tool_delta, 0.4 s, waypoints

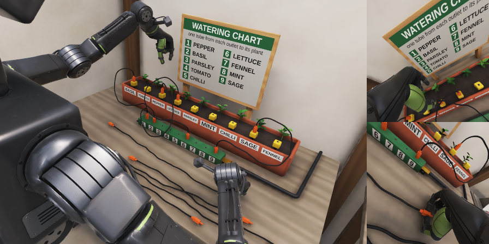R 205 668 558, 0 100 -1, 58 0 82, 5, tips 16 28 106, 21 52 108, 7 45 63, -10 42 56, -22 41 51. L -43 368 1024, 12 99 -5, -55 3 -84, 23, tips 15 -21 124, 15 -73 125, 6 -44 75, -10 -40 66, -22 -39 59. Base. Camera 664, 4 56 83, 100 -8 0

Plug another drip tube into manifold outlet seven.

R504501483501503497495t502503498i500491495m500500500r500500500l501499501 L512525506507508514501t500500500i500500500m500500499r500500499l500500500 B500500500
